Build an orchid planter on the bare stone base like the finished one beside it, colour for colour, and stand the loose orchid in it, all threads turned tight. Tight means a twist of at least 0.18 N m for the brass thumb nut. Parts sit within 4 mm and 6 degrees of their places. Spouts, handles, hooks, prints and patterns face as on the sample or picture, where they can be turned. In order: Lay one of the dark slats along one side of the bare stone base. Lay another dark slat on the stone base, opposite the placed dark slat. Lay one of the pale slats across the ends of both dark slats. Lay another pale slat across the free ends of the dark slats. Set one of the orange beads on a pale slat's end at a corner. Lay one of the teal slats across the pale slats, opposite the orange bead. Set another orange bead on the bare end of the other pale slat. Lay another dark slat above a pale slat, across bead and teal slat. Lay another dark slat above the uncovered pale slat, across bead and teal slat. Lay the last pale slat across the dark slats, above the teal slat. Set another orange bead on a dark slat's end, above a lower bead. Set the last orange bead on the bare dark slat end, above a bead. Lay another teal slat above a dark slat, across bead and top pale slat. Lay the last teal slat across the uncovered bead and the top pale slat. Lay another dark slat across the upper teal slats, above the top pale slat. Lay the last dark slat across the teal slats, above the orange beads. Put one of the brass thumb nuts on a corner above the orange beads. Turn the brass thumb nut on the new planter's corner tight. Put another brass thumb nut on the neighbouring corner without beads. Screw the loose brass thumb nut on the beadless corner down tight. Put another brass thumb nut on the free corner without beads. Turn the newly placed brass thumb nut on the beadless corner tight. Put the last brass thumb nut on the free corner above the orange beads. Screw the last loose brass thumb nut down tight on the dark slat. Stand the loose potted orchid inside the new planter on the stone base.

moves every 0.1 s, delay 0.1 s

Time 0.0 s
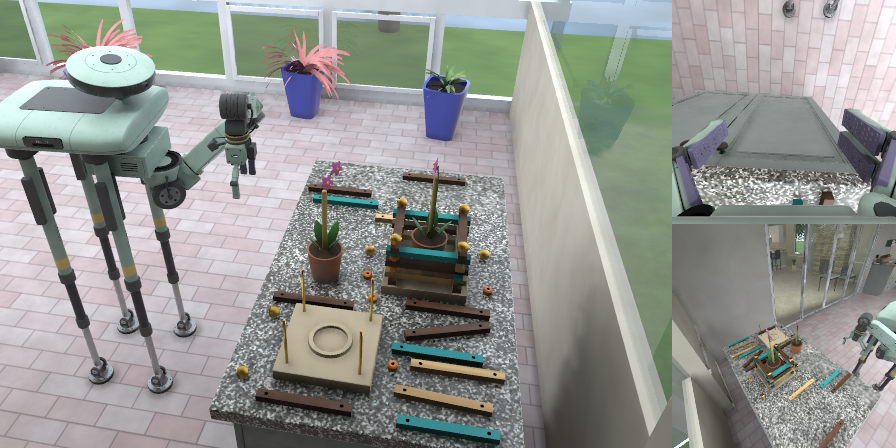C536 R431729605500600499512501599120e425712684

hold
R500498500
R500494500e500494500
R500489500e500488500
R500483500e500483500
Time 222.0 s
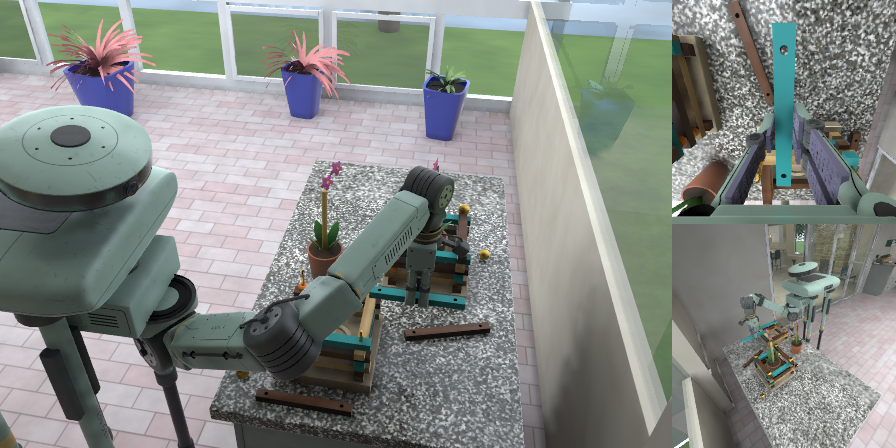C536 R537701465501600500481500402019e477672405

R446495514e486495487
R448497513e494504489
R453497512500499501500e498506492
R462499509
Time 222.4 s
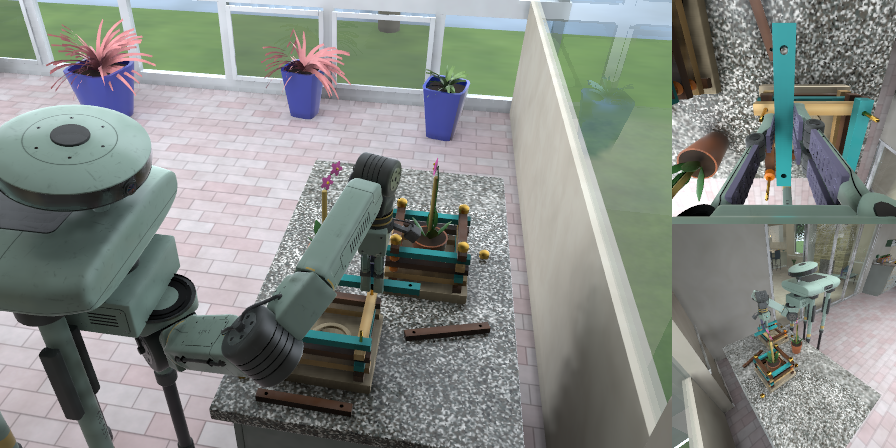C536 R515699472501600500481500402019e471670399

R474499507
R483500505
R492500502
hold
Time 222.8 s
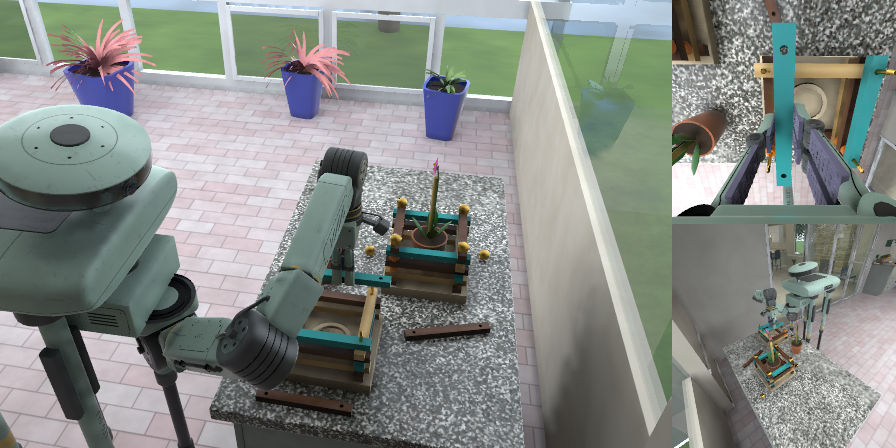C536 R503698475501600499482500402019e469669398

hold
hold
R497501508
R494501516
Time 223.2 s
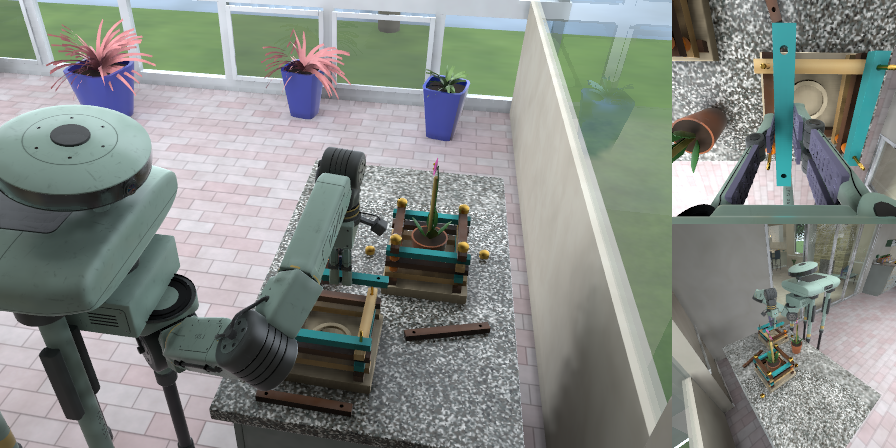C536 R502698476500600500481500402019e469669398

R494501516e508499510
R495502512e510505507
R498504506501501500500e510509503
R500506502e509511500
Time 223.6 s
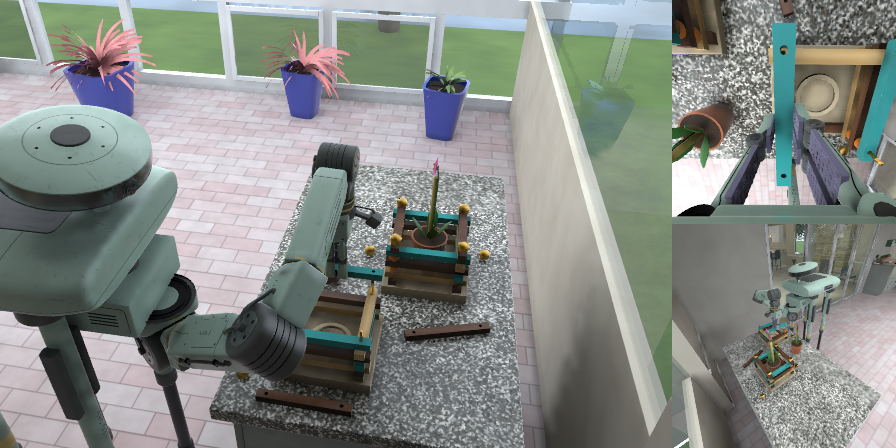C536 R499699482500600500481500402019e472669401

R500507500
R499508499
R500506499
R500505500
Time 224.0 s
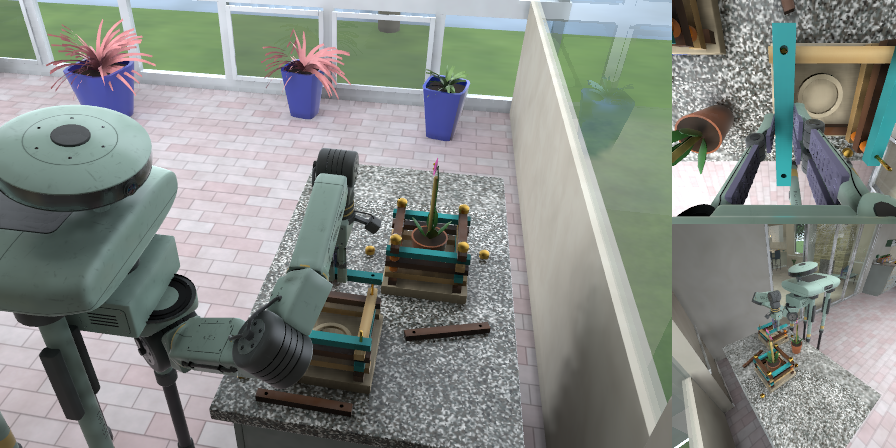C536 R499702482500600500481500402019e475672401

R500504500
hold
R500501500
hold
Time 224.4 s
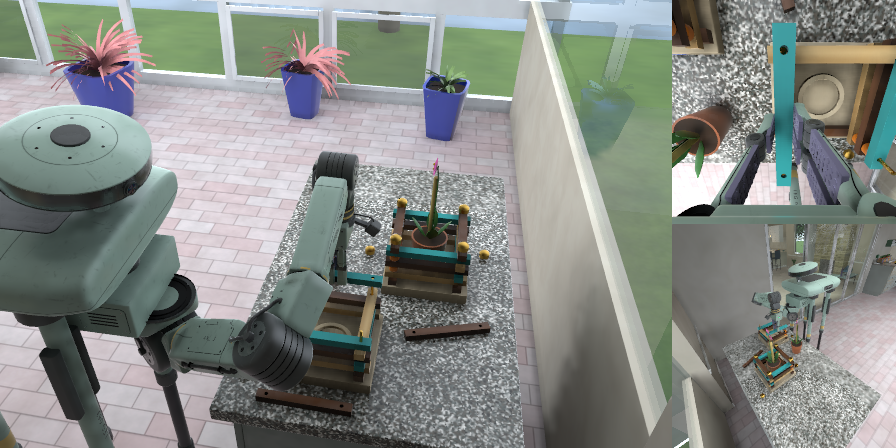C536 R499703482500600500481500402019e475673400

hold
hold
R500512500
R500523500
R500519500
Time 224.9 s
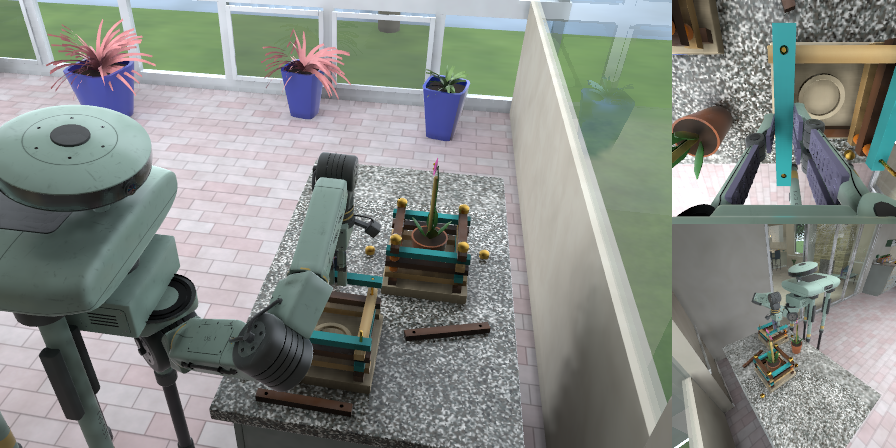C536 R499705482500600500481500402019e475674400

R500509500
R500503500
hold
hold
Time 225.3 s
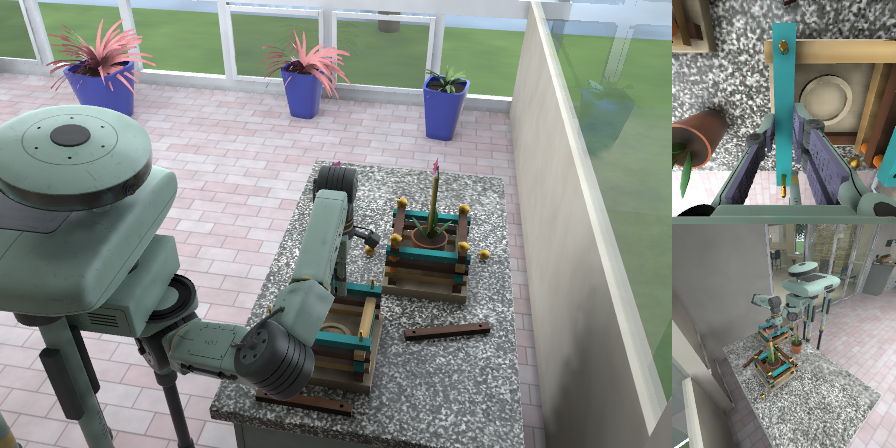C536 R499711482500600500481500402019e475676399

R500500500500500500516
hold
hold
hold
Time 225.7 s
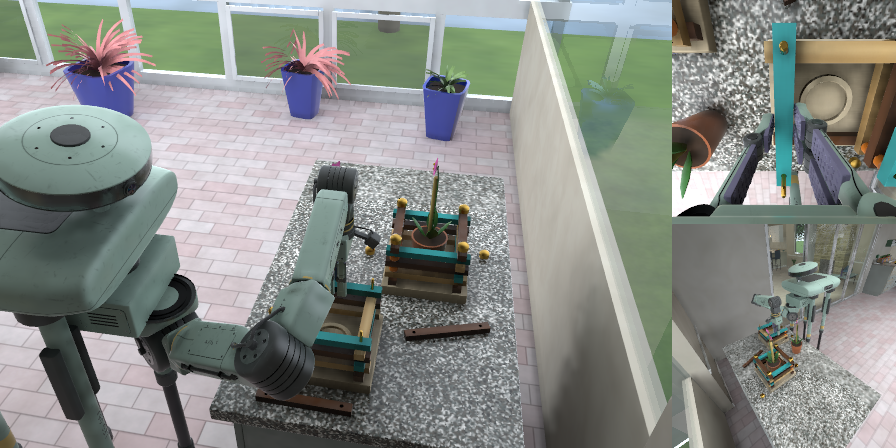C536 R499711482500600500481500402026e475676399

hold
hold
R500496500
R500488500
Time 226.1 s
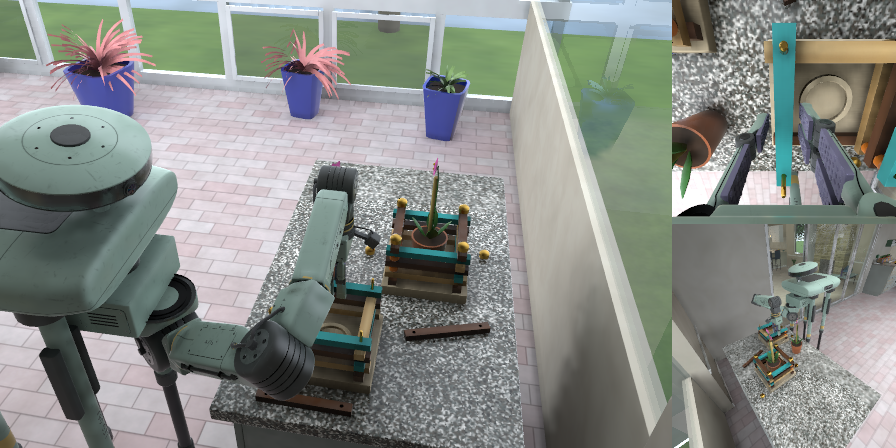C536 R499711482500600500481500402035e475676399

R503481500500499500500
R507478499
R515481497500497500500
R525487496500496500500e508503508
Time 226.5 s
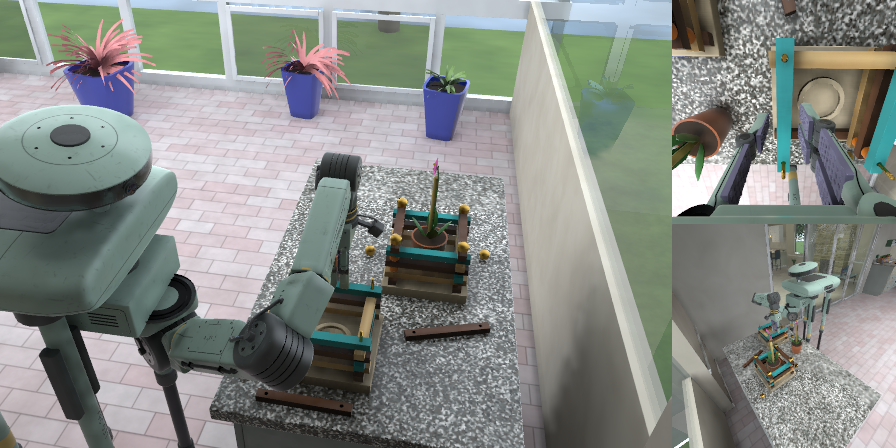C536 R501703481500600500482500402035e475673400

R536495494500494500500e513508509
R545504493500493500500e515511510
R550512493499492500500e516514510
R550519495500492499500e516516510
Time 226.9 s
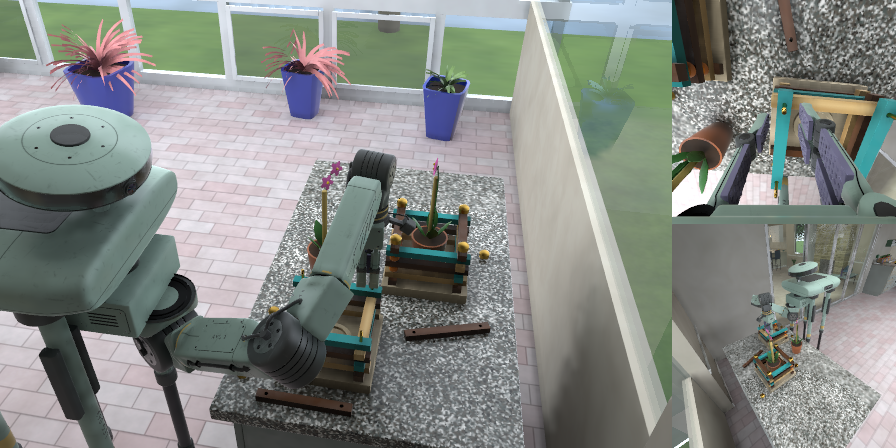C536 R515701479499600500490500401035e480676404

R549524496500493499500e516518510
R548528497500493499500
R548530499500493499500
R546530500500493499500
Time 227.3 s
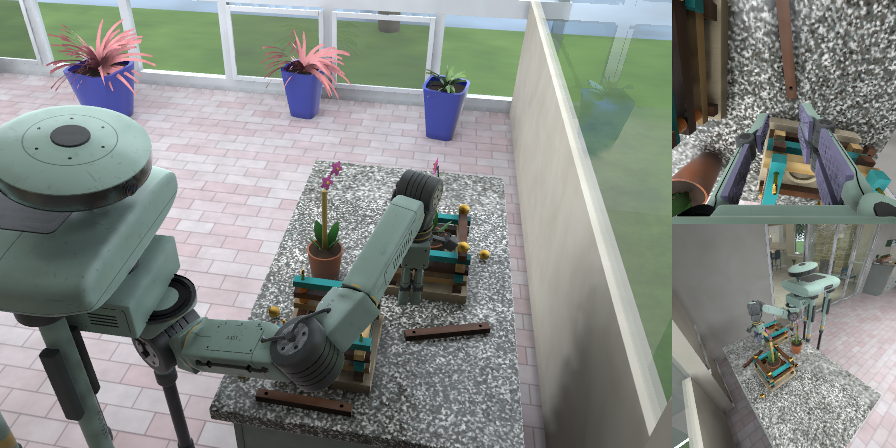C536 R538712476499600500502500400035e487684409

R543529500500494499500
R536526500500495498500
R528520500500496498500
R520514500500497499500
